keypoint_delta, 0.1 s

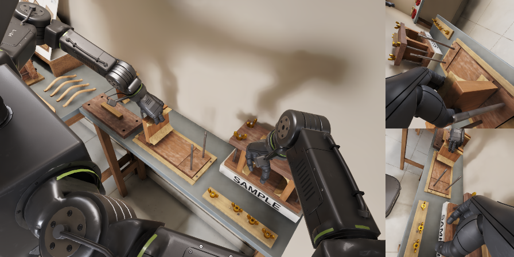R 172 519 333, 10 96 -25, -37 27 89, 21, tips 13 16 104, 13 63 105, 5 37 63, -8 34 56, -17 33 50. L -115 640 630, 8 93 37, -82 -15 55, 16, tips 13 -23 104, 21 -51 105, 6 -51 105, -9 -36 47, -18 -35 43. Base. Camera 761, 2 74 68, 100 -3 0

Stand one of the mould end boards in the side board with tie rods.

R500500500501499496498501504t500500500i500500500m501500500r500500500l499500500 L501508502521502491497496507t502479493i498512496m500510495r500500500l500500500 B500500500
